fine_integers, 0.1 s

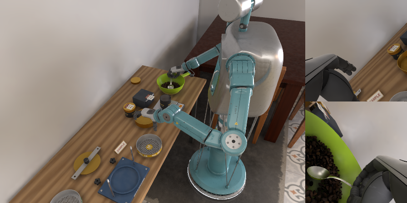R 439 -351 67, 43 -11 -90, 88 28 39, 0, tips 18 38 106, 18 55 110, 5 34 96. L 452 329 248, 28 -10 -95, -90 32 -30, 96, tips 15 12 123, 21 -106 124, 4 -106 125. Base. Camera 189 1081 1076, 21 -73 -65, -97 -23 -6
43923,-35092,6725,16522,21427,2495,0,1823,3771,10560,1844,5471,10986,518,3386,9616,45243,32866,24785,-16958,24071,-3675,9600,1517,1196,12310,2120,-10566,12424,410,-10619,12530,0,0,0

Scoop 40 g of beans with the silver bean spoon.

43921,-35091,6722,16522,21428,2493,44,1835,3925,10487,1855,5288,10892,496,3412,9657,45244,32864,24783,-16957,24072,-3673,9600,1517,1195,12311,2120,-10564,12425,410,-10617,12530,-4,16,0
